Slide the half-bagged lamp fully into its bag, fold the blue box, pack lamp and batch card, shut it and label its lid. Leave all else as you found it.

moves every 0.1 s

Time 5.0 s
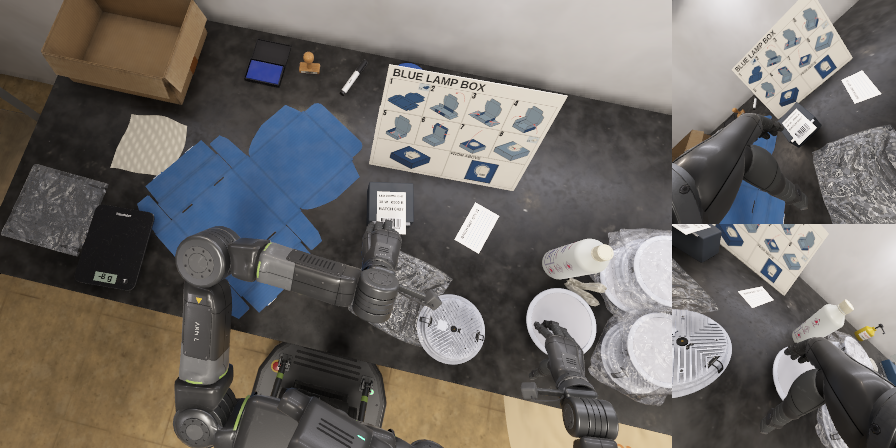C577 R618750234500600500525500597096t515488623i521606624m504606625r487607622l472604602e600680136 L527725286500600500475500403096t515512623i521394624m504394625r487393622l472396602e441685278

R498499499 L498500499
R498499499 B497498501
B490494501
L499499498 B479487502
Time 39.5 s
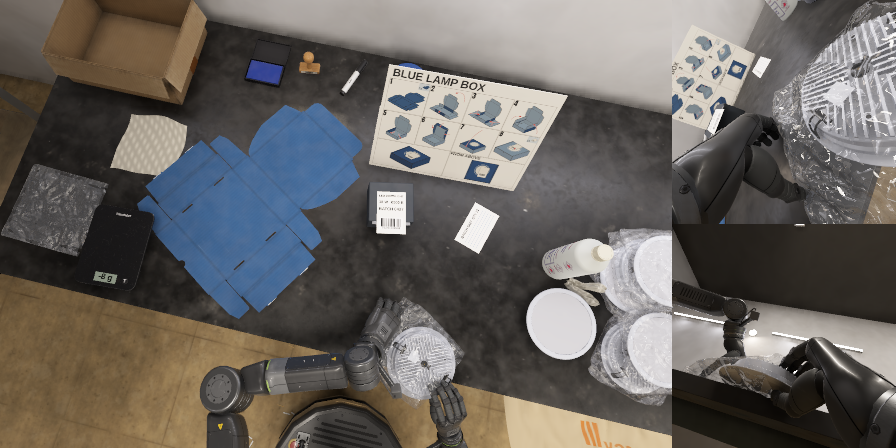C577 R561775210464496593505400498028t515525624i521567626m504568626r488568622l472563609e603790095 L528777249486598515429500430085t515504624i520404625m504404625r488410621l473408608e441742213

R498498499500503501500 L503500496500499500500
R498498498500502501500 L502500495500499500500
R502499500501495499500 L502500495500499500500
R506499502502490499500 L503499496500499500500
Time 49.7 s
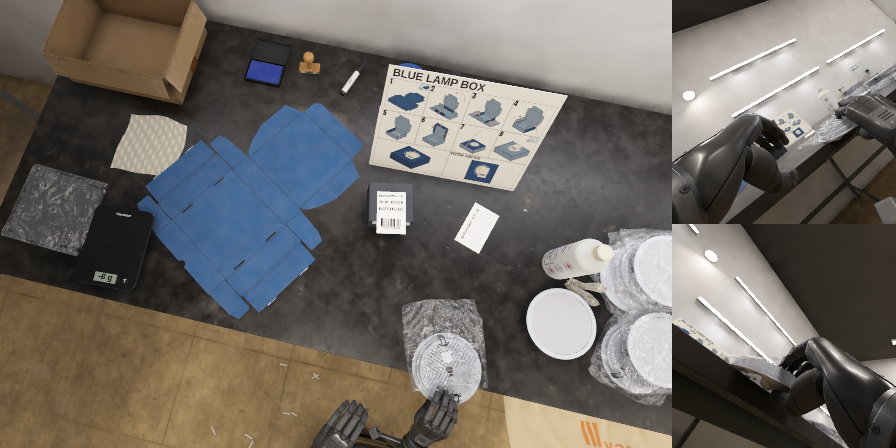C577 R565776207546506588503400505028t515524624i521567626m504568626r488567622l472563609e602791110 L514767195552557563464582456040t515481624i521425625m504425625r488425622l473423609e406763126

L503499499
hold
hold
hold
R501501499499500501500t502521495i499488497m500493498r500497499
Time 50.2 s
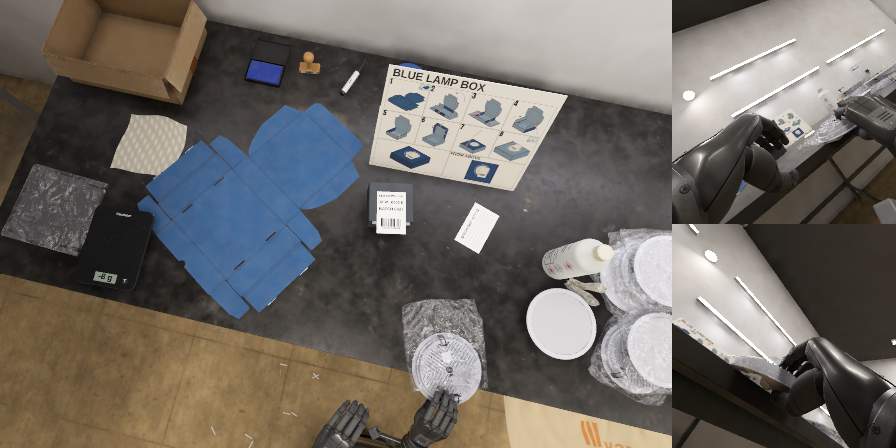C577 R565776207546506588503400505028t515524624i521567626m504568626r488567622l472563609e602791110 L514767195552557563464582456040t515481624i521425625m504425625r488425622l473423609e406764127

Rt500505499i500497499m500498499r500499500
Rt500499500i500501500m500501500r500501500l500501500
Rt500499500i500501500m500501500r500501500l500502500
Rt500498500i500501500m500502500r500502500l500503500
Rt500498500i500502500m500502500r500502500l500503500
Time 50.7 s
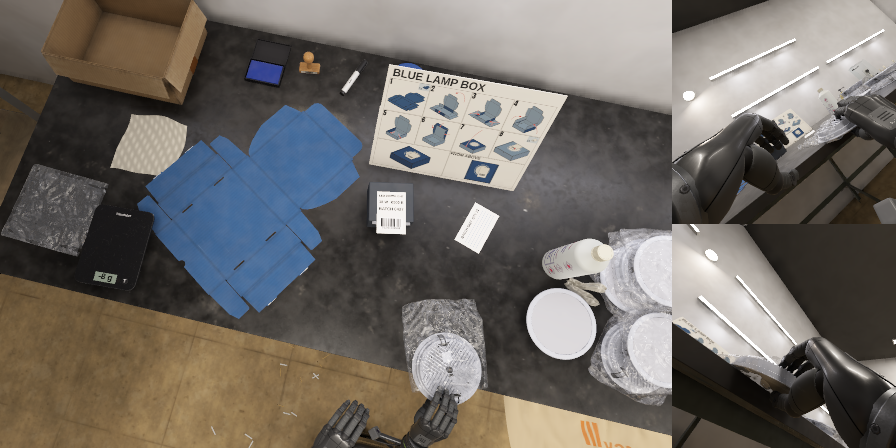C577 R565776207546507588503400506033t515523624i521570626m504570626r488570622l472565609e602791110 L514767195552557563464582456040t515481624i521425625m504425625r488425622l473423609e406764127

Rt500494500i500506500m500506500r500505499l500510500
Rt500490500i500512499m500510499r500511499l500512500
Rt500492500m500509499l501512500
Ri500505499m500505499r500506500l501508500
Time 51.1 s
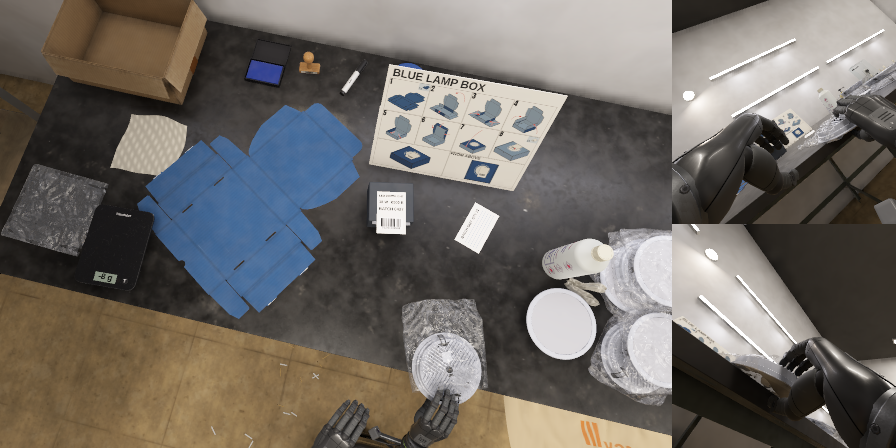C577 R565776207546507588503400506051t515514624i521580625m504579625r488579621l472577609e602791110 L514767195552557563464582456040t515481624i521425625m504425625r488425622l473423609e406764127

Rt500499500m500501500l500505500
Rl500503500
hold
Rl500501500
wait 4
R499499496
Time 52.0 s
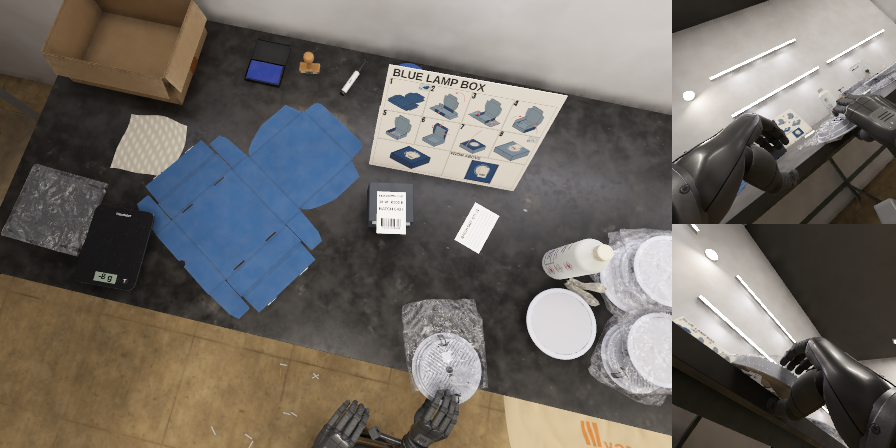C577 R565776207546507588503400506053t515513624i521581625m504580625r488581622l473583609e602791110 L514767195552557563464582456040t515481624i521425625m504425625r488425622l473423609e406764127

R494499487
R489499478
R487498473e500505489
R487497473499499500500
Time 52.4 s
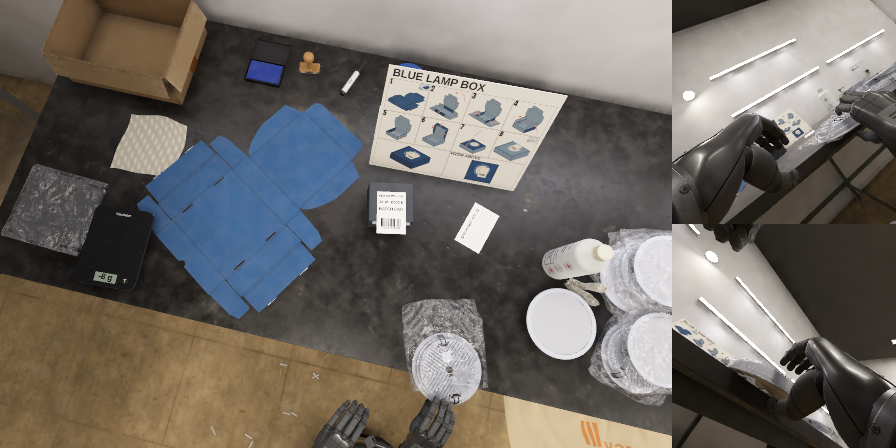C577 R562776200546507588503400506053t515513624i521581625m504580625r488581622l473583609e601793107 L514767195552557563464582456040t515481624i521425625m504425625r488425622l473423609e406764127

R488494474495496502500
R490491477491494504500
R493487481488492506500
R497485486486492506500
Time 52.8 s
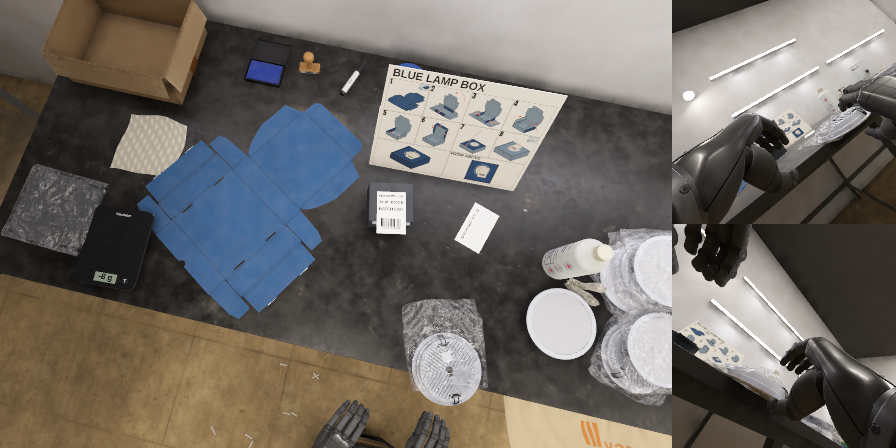C577 R557774191539519590507402518053t515513624i521581625m504580625r488581622l473583609e603795101 L514767195552557563464582456040t515481624i521425625m504425625r488425622l473423609e406764127

R504484490485490506500e518496491
R512483495485489505500
R520483499485489504500
R524483503485489503500
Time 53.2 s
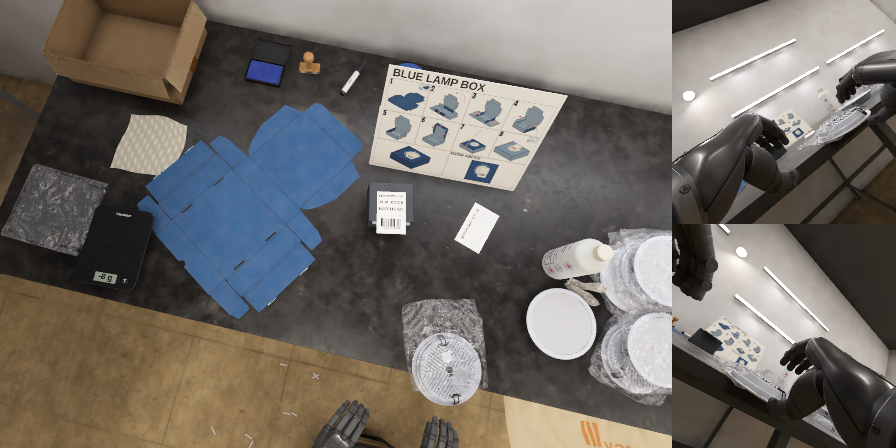C577 R560769189525540588509408539053t515513624i521581625m504580625r488581622l473583609e613792098 L514767195552557563464582456040t515481624i521425625m504425625r488425622l473423609e406764127

R525482504485489503500
R526482505486488503500
R524484505486488503500
R522489508485488503500
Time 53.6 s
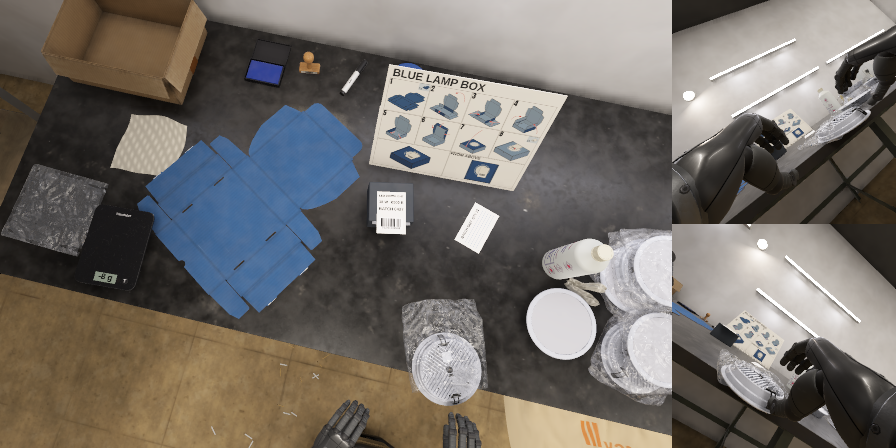C577 R569763191510557581505418557053t515513624i521581625m504580625r488581622l473583609e628782099 L514767195552557563464582456040t515481624i521425625m504425625r488425622l473423609e406764127

R513496513486489502500e534462514
R507501513490492502500e533455519
R503503508494496501500e522466515
Re510483506
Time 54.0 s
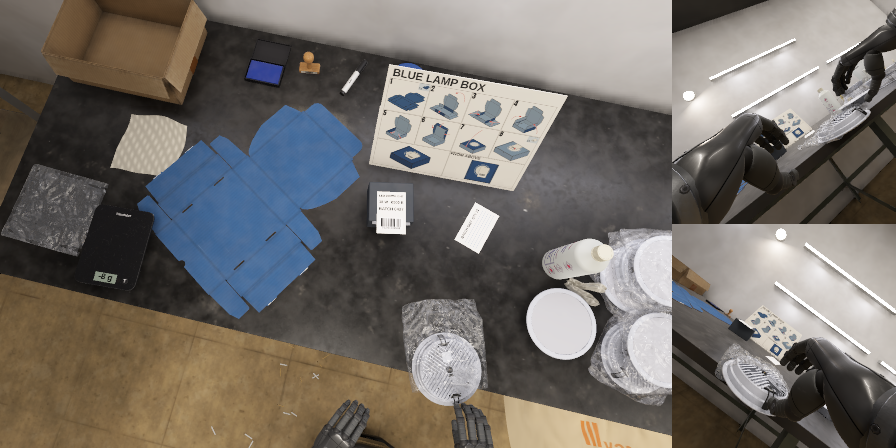C577 R573763195500569573499427569053t515513624i521581625m504580625r488581622l473583609e640767105 L514767195552557563464582456040t515481624i521425625m504425625r488425622l473423609e406764127

R500500499
hold
hold
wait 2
R500497500501500501500
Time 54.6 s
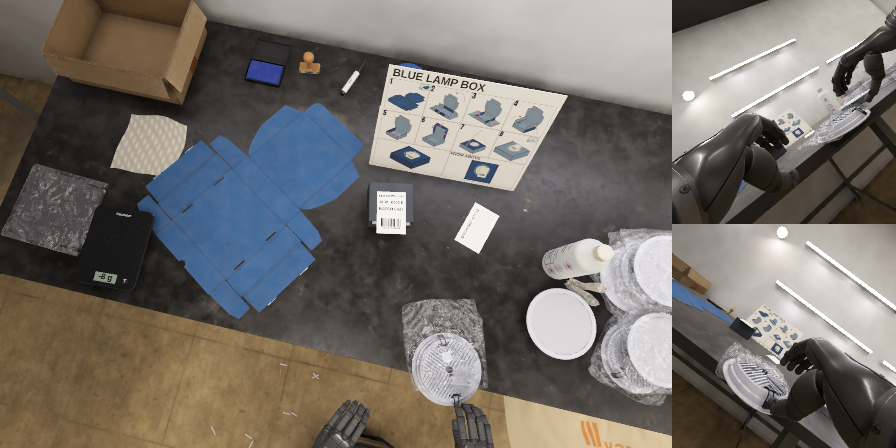C577 R573763195499569572499428569053t515513624i521581625m504580625r488581622l473583609e640766105 L514767195552557563464582456040t515481624i521425625m504425625r488425622l473423609e406764127

R499493501503500502500
R498487502506499504500
R496481502509497506500e501499500
R494476502512496507500e503497500
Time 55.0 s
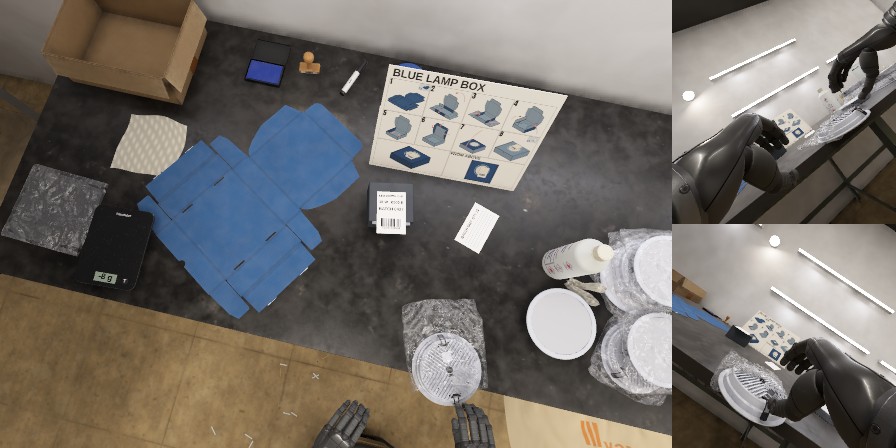C577 R572758196495564577502423564053t515513624i521581625m504580625r488581622l473583609e640767105 L514767195552557563464582456040t515481624i521425625m504425625r488425622l473423609e406764127

R492471502514495509500e502496500
R490465501516493510500e502497499
R488461498517490511500e502497499
R485460494518487510500e503498499
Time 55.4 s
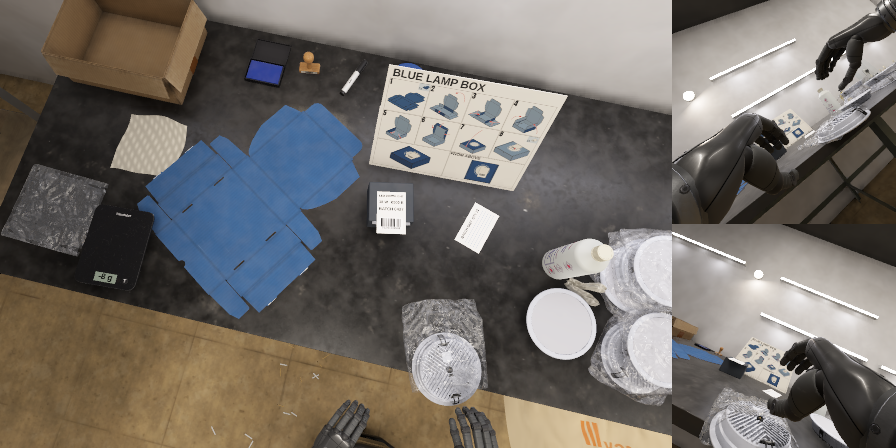C577 R567745197480545587508412548053t515513624i521581625m504580625r488581622l473583609e641765105 L514767195552557563464582456040t515481624i521425625m504425625r488425622l473423609e406764127

R482459490518484510500e503497499
R479459485518482509500e503497498
R477462480517479507500e503496498
R474468476515476505500e503496498
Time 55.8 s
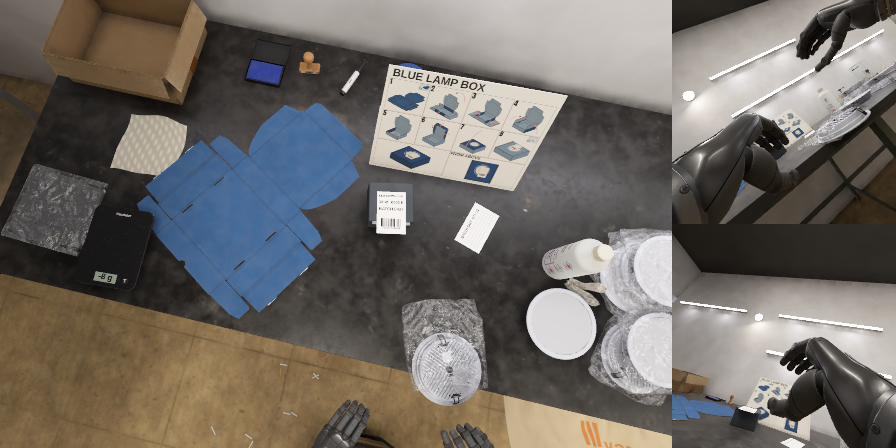C577 R558728192455520587510404527053t515513624i521581625m504580625r488581622l473583609e642764104 L514767195552557563464582456040t515481624i521425625m504425625r488425622l473423609e406763127

R472476473512474501500e504497498
R472483471508473498500e503496498
R473494471504474494500e504496498
R475504473500476490500e504496498
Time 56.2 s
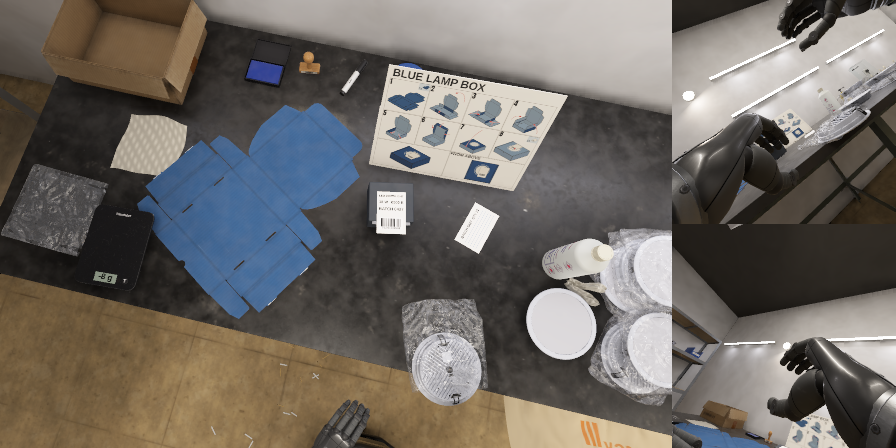C577 R546722181428512568500402518053t515513624i521581625m504580625r488581622l473583609e644762104 L514767195552557563464582456040t515481624i521425625m504425625r488425622l473423609e406764127

R477515476495478486500e503496499
R480525481491482482500e503496499
R482537484488486479500e502496501
R484545487487491477500e501497503
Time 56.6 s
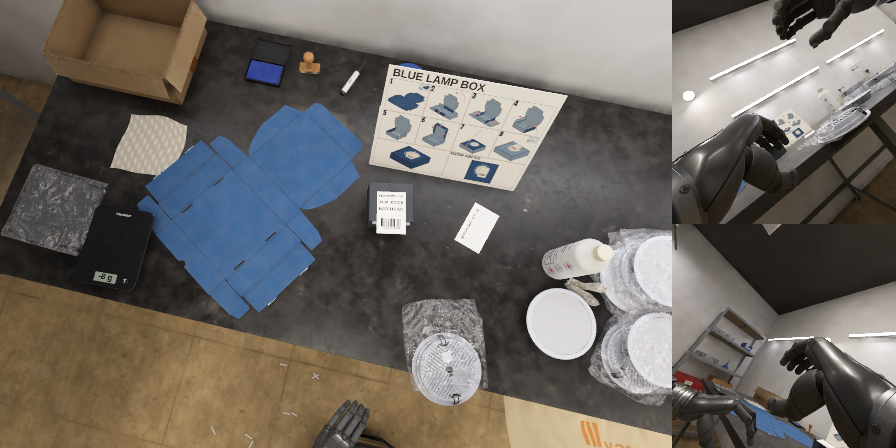C577 R538732172419536546473407524053t515513624i521581625m504580625r488581622l473583609e645760103 L514767195552557563464582456040t515481624i521425625m504425625r488425622l473423609e406764127

R489549492486496475500e500497505
R496548498486502475500e500496506
R504545504487508477500e500495506
R512542510488513479500e500495506
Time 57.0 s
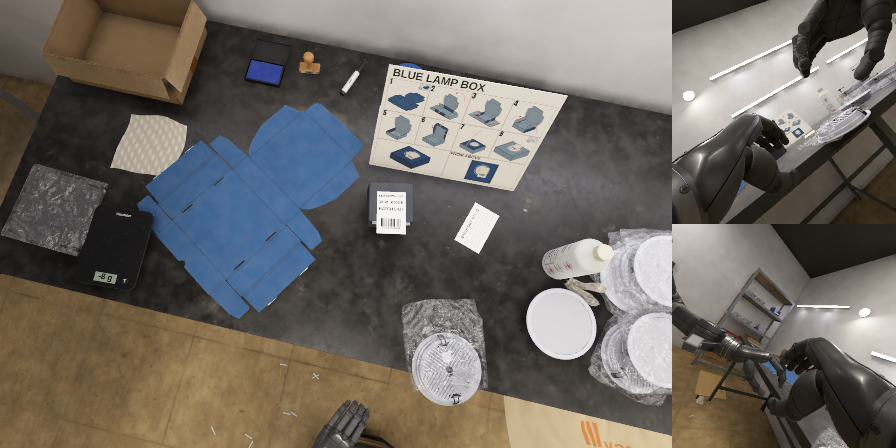C577 R536753170436568536445427540053t515513624i521581625m504580625r488581622l473583609e645759105 L514767195552557563464582456040t515481624i521425625m504425625r488425622l473423609e406764127

R519535515490517482500e500496506
R524528519492521485500e500496506
R527520521495523488500e499496505
R529512521497525491500e499496505
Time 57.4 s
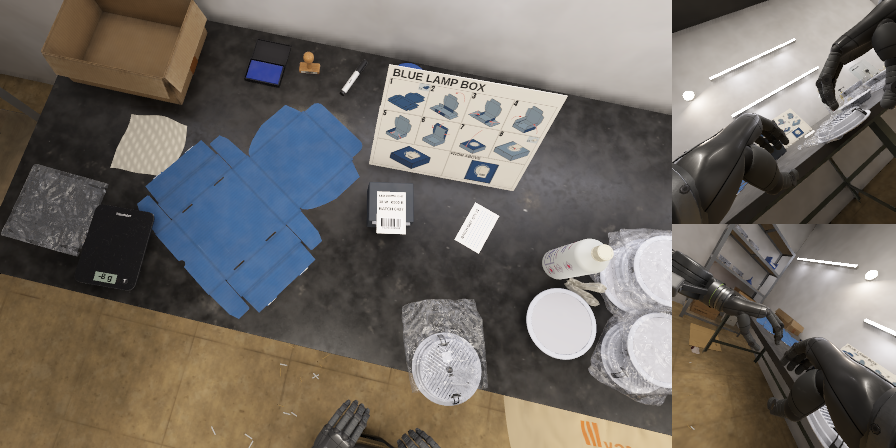C577 R544765177460582540444443560053t515513624i521581625m504580625r488581622l473583609e645757107 L514767195552557563464582456040t515481624i521425625m504425625r488425622l473423609e406764127

R530506520500525494500e499497505
R530499520502525497500e499498505
R529494518504524499500e499497505
R527490516506522501500e499497504
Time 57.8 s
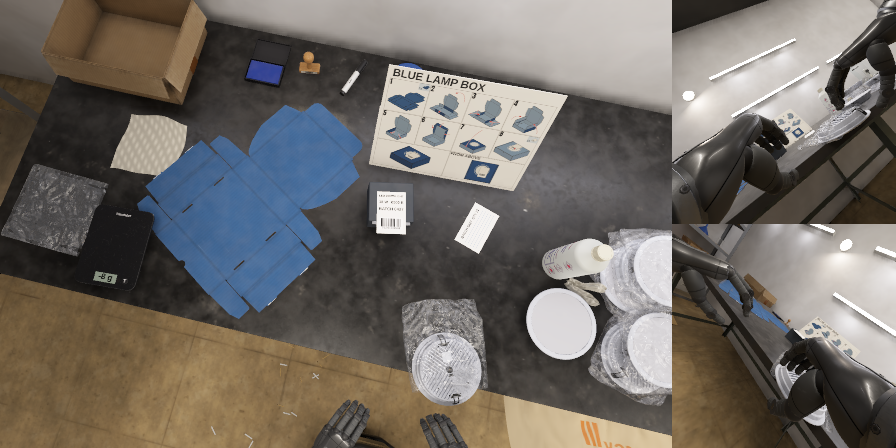C577 R558767187482584551466446577053t515513624i521581625m504580625r488581622l473583609e645756109 L514767195552557563464582456040t515481624i521425625m504425625r488425622l473423609e406764127

R525489512507520502500e499498503
R522487510507518502500e499499503
R519487508507515503500e499498503
R515488506507512503500e500499503
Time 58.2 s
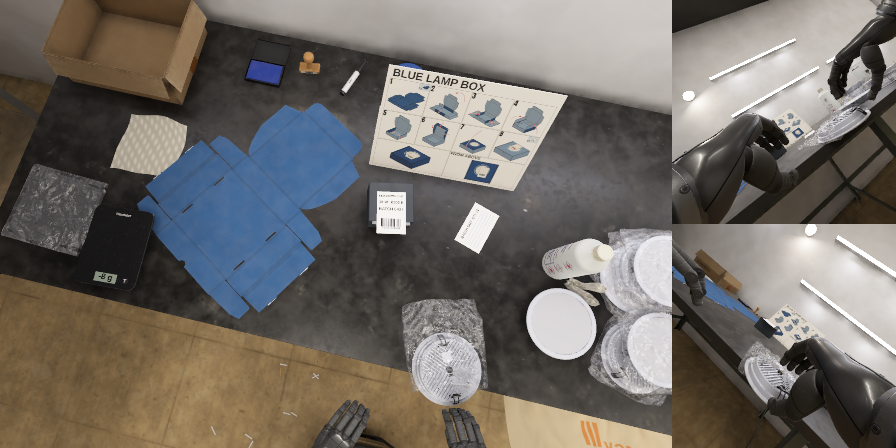C577 R568762192494579562488438578053t515513624i521581625m504580625r488581622l473583609e645755110 L514767195552557563464582456040t515481624i521425625m504425625r488425622l473423609e406763127

R513491504505510503500e500499502
R509492502504507502500e499500502
R505494501503504501500e500499501
R502497499
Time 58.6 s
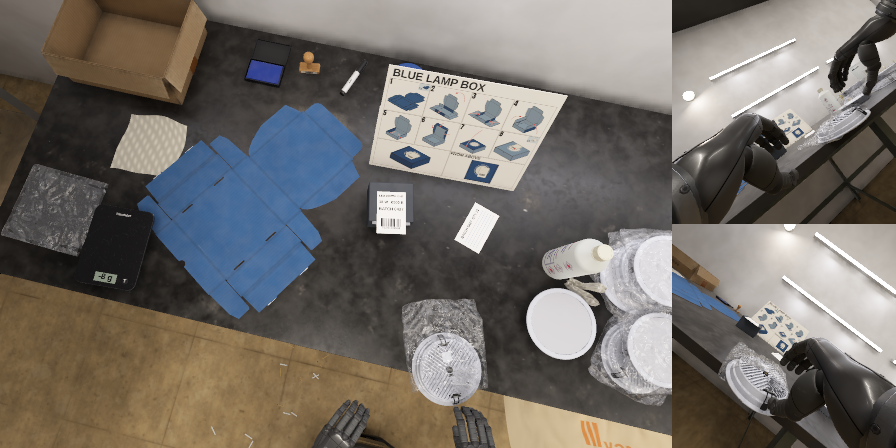C577 R572759193498575567498433575053t515513624i521581625m504580625r488581622l473583609e645755111 L514767195552557563464582456040t515481624i521425625m504425625r488425622l473423609e406764127

hold
hold
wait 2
R500502505t500502500i500498501m500498500r500498500l500498500
R501505511501500500500t500505500i500495501m500495500r500495500l500495500
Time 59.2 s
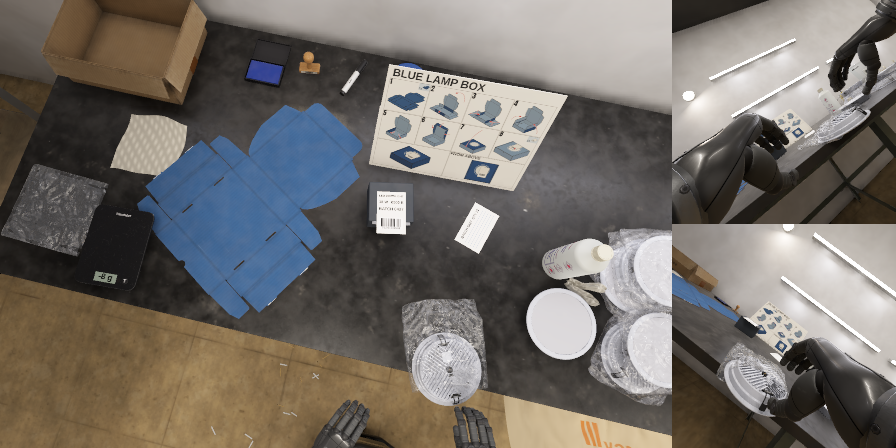C577 R572759194498574567498433574052t515513624i521581625m504580625r488581622l473582609e645755111 L514767195552557563464582456040t515481624i521425625m504425625r488425622l473423609e406764127

R501507515l500495500
R501507516501500500500t500505500i500495500m500495500r500495500l500495500
R500505516501500500500t500504500i500495500m500496500r500495500l500496500
R500504516t500504500
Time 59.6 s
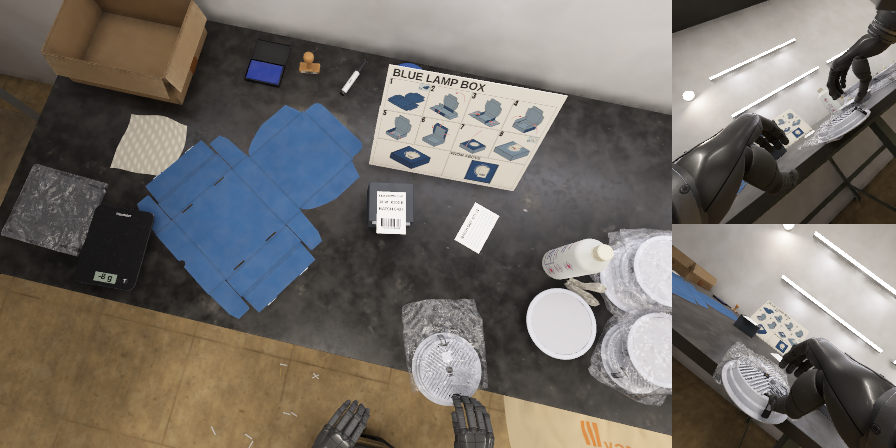C577 R572762201498574568498432574040t515519624i521575626m504574625r488574622l473576609e643757112 L514767195552557563464582456040t515481624i521425625m504425625r488425622l473423609e406764127

R500502516m500499500
R500500516t500510498i500494498m500497499
R500500517t500501500i500499500m500499500
R500500516e495497509
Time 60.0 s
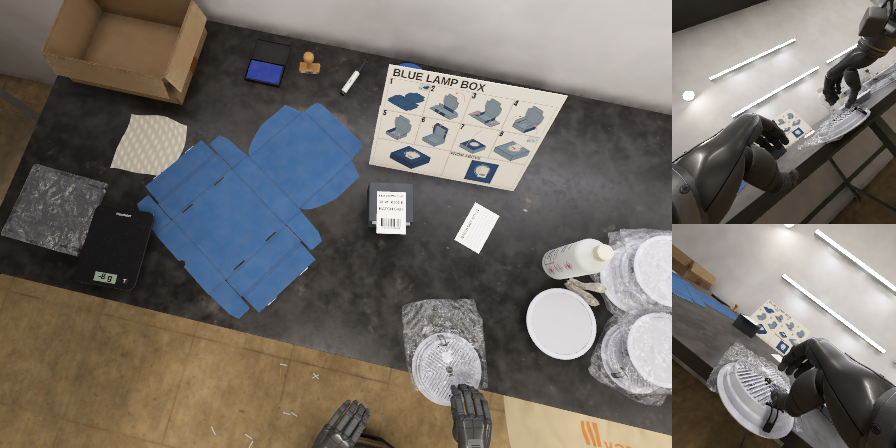C577 R572763207498574568498432573029t515526623i521569625m504571625r488572622l473575609e640757115 L514767195552557563464582456040t515481624i521425625m504425625r488425622l473423609e406764127

R500499517i500503501
R500499516
R500500516499500500500
R500499515
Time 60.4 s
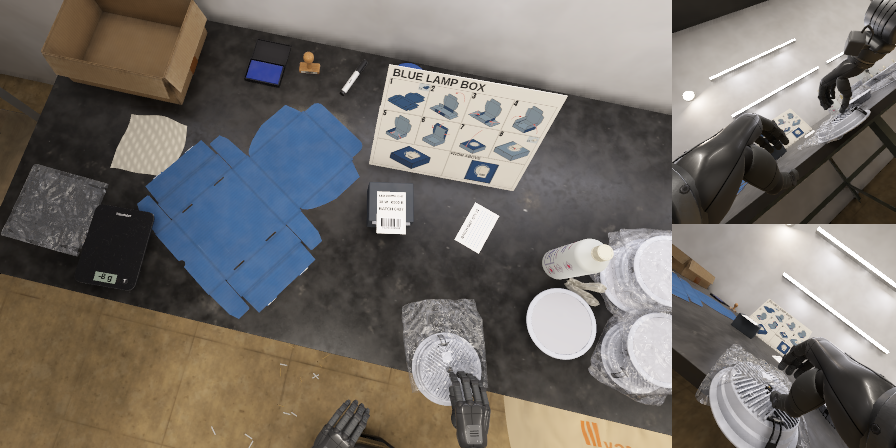C577 R572763214498574567498433574035t515522624i521572626m504572625r488572622l473575609e638756119 L514767195552557563464582456040t515481624i521425625m504425625r488425622l473423609e406764127

R500498510
hold
R500499499500500500500
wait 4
R501499499
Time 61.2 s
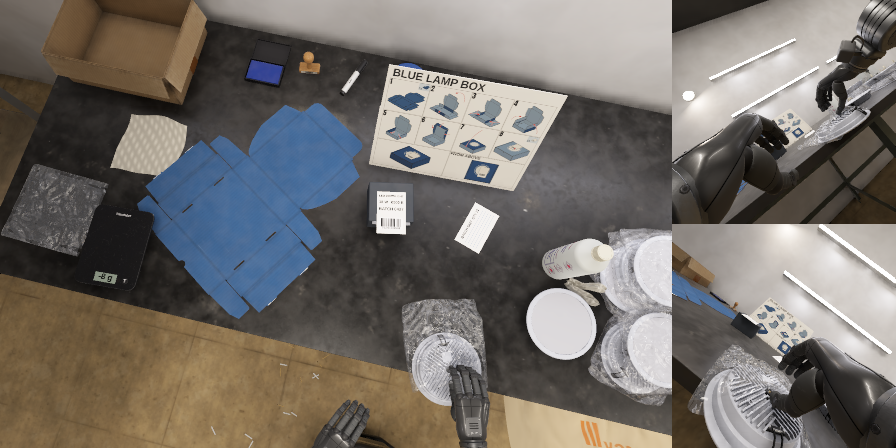C577 R572763217498574567498433574035t515522624i521572626m504572625r488572622l473575609e637756121 L514767195552557563464582456040t515481624i521425625m504425625r488425622l473423609e406764127

hold
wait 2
R501499499498500500500t500505500i500494500m500495500r500495500l500495500
R501500498497500500500
R500500498496500500500i500494500m500495500r500495500l500495500
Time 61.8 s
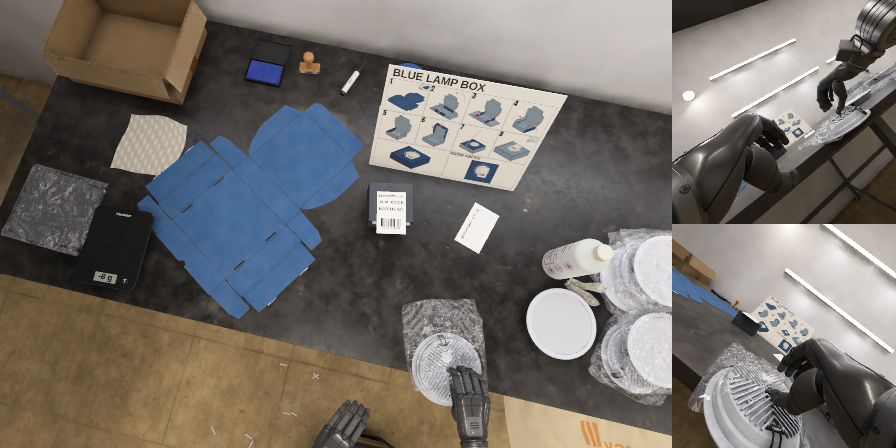C577 R572764217498576565498435576026t515526624i521567626m504567625r488568622l473571609e638755121 L514767195552557563464582456040t515481624i521425625m504425625r488425622l473423609e406764127

R500501497496500500500t500504500i500493500m500495500r500495500l500495500
R500500498495500500500t500504500i500494500m500495500r500495500l500495500
R500501497495500500500i500493500m500495500r500495500l500495500
R500501498496500500500t500504500i500493499m500495500r500495500l500495500
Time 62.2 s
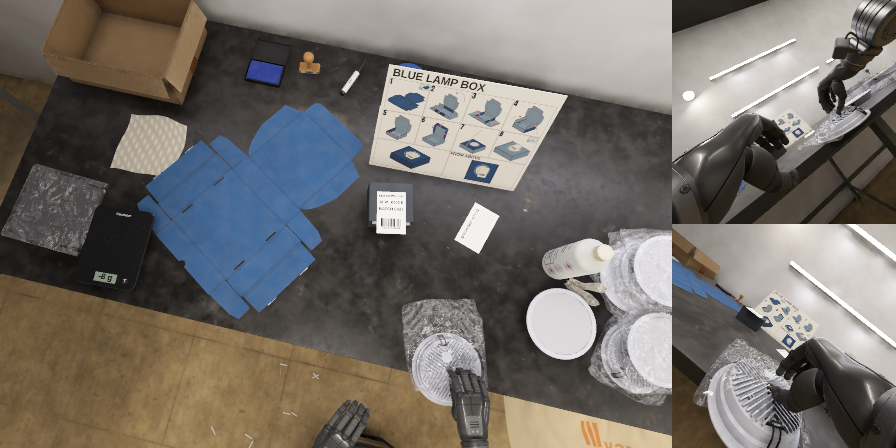C577 R572765216498580560498440580016t516530624i521560626m504562625r488562622l473565609e638754122 L514767195552557563464582456040t515481624i521425625m504425625r488425622l473423609e406764127

R500501497496500500500t499504500i500493499m500495500r500495500l500495500
R500500498496500500500t499504500i500494500m500495500r500495500l500495500
R500500498495500500500t500504500i500496500m500495500r500495500l500495500
R500501498495500500500t500505500i500495500m500495500r500495500l500495500
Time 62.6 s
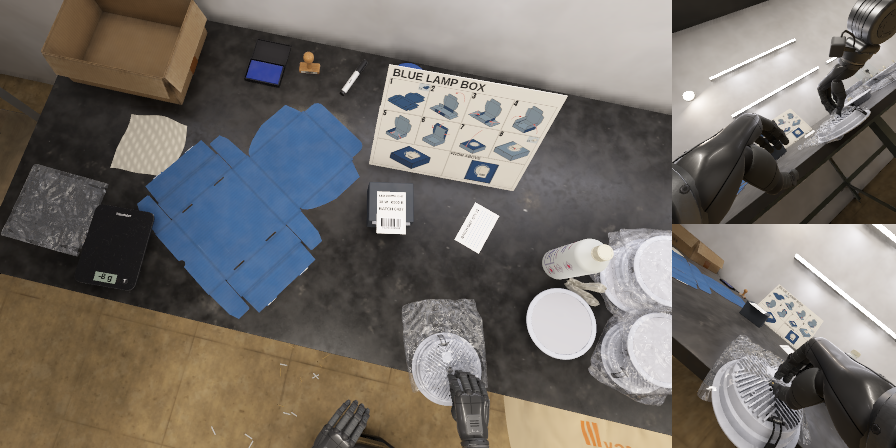C577 R572766215498584555498445584004t515535624i521553626m504556625r488556622l473559609e638752123 L514767195552557563464582456040t515481624i521425625m504425625r488425622l473423609e406764127

R501500497496500500500t500505500i500494499m500495500r500495500l500495500
R501500497497500500500t500505500m500495500r500495500l500495500
Rt500505500i500496499m500495500r500495500l500495500
Rt500507500m500494500r500495500l500495500
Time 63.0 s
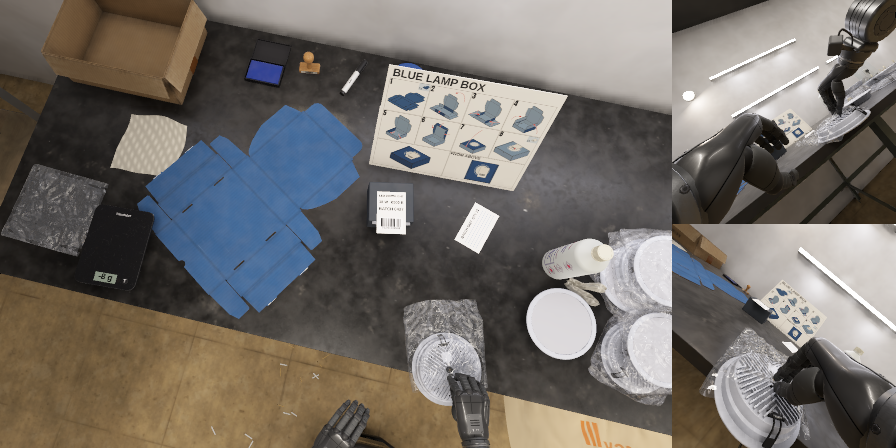C577 R572766215498586552498448586000t515537625i522550626m504551626r488550622l472552609e638751123 L514767195552557563464582456040t515481624i521425625m504425625r488425622l473423609e406764127

Rl500496500
Rt501515495i498491496m500496497
Rt503527489i497485494m500492495
Rt505535483i497481491m501489494
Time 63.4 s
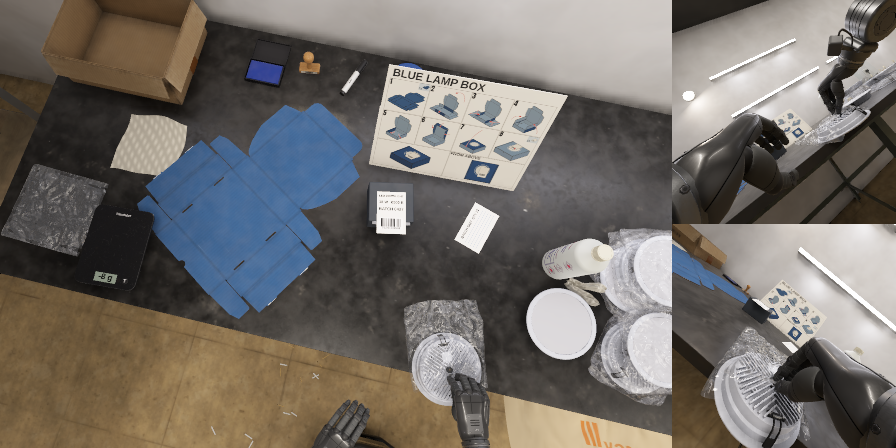C577 R572766215498586552498448586000t513541625i524548625m503550626r488547622l472549609e638751123 L514767195552557563464582456040t515481624i521425625m504425625r488425622l473423609e406764127

hold
hold
hold
hold
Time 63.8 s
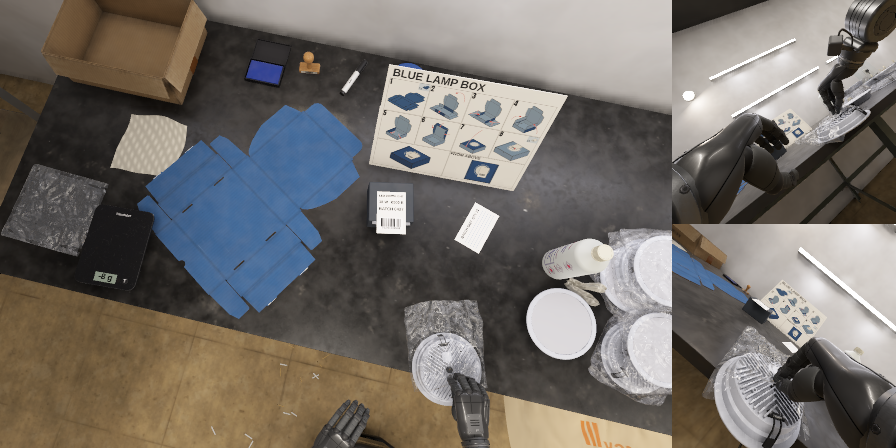C577 R572766215498586552498448586000t513543624i522548625m506552628r488547622l472549609e638751123 L514767195552557563464582456040t515481624i521425625m504425625r488425622l473423609e406764127

hold
hold
hold
hold
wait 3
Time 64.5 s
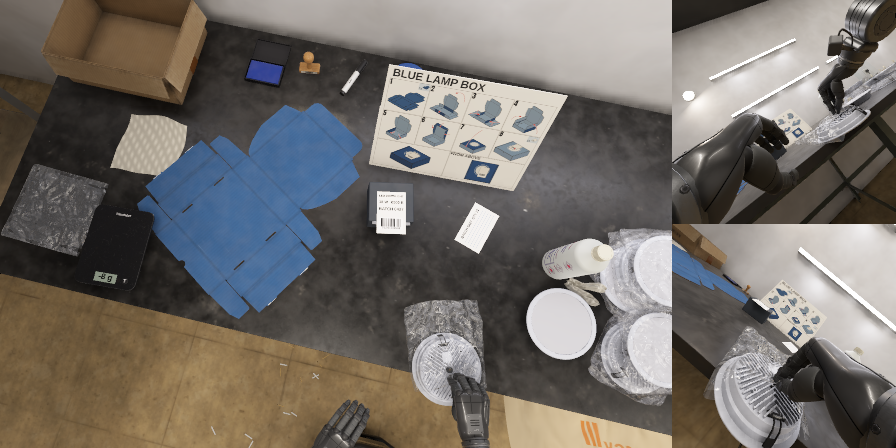C577 R572766215498586552498448586000t513543624i522548625m506552628r488547622l472549609e638751123 L514767195552557563464582456040t515481624i521425625m504425625r488425622l473423609e406764127

hold
hold
hold
hold
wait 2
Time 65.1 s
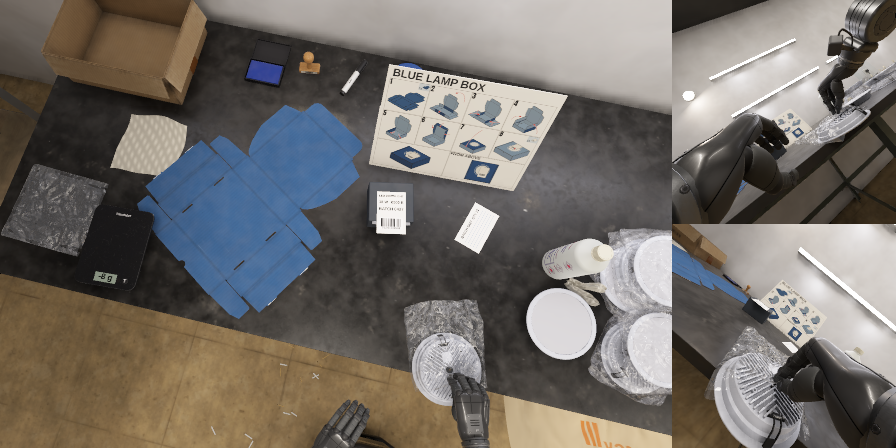C577 R572766215498586552498448586000t512543624i522548625m506552628r488547622l472549609e638751123 L514767195552557563464582456040t515481624i521425625m504425625r488425622l473423609e406764127

R500491503499500500500e500491506
R500483506498500500500
R500478509497500500500
R500479509496501500500
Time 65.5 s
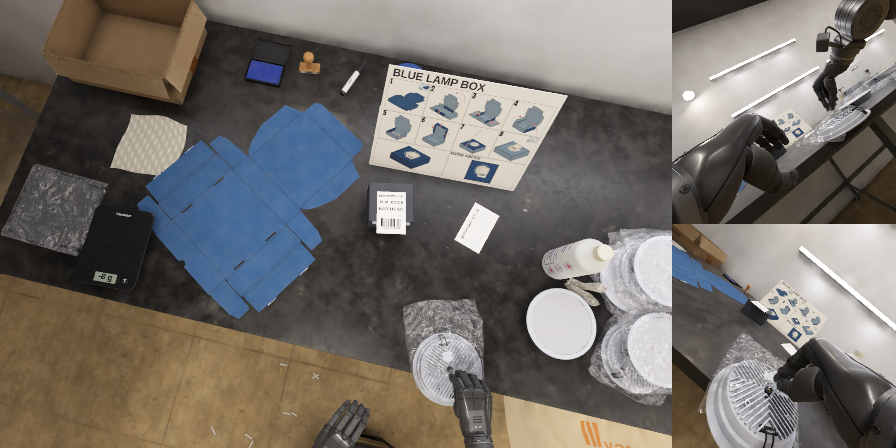C577 R572761217499587549498451587000t512543624i522548625m506552628r488547622l472549609e637747126 L514767195552557563464582456040t515481624i521425625m504425625r488425622l473423609e406764127

R500479510496501500500
R499479511497501500500
R500479512497501500500
R500479512496501500500
